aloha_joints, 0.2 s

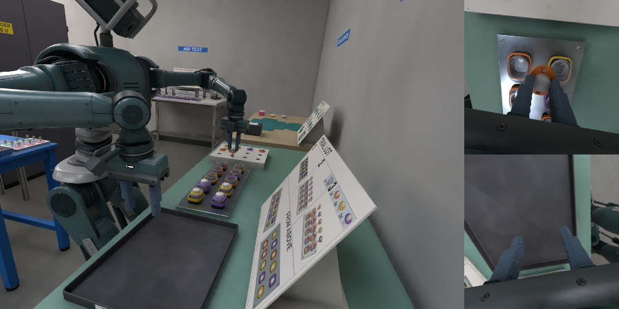R joints 107 103 -110 130 -90 86 -51, 282 -395 131, 2 11 -99, -98 21 0, 50. L joints 94 38 -102 101 -89 80 -47, 459 151 115, 0 1 -100, 94 -34 -1, 22. Torso joints 437. Base. Camera 468 -856 414, -1 95 -31, 100 3 7
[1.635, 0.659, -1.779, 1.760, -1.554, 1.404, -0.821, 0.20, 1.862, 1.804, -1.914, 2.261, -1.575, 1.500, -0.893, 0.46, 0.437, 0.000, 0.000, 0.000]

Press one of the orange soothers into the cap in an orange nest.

[1.608, 0.471, -1.756, 1.677, -1.554, 1.397, -0.654, 0.11, 1.856, 1.804, -1.923, 2.260, -1.582, 1.488, -0.895, 0.46, 0.440, 0.000, 0.000, 0.000]
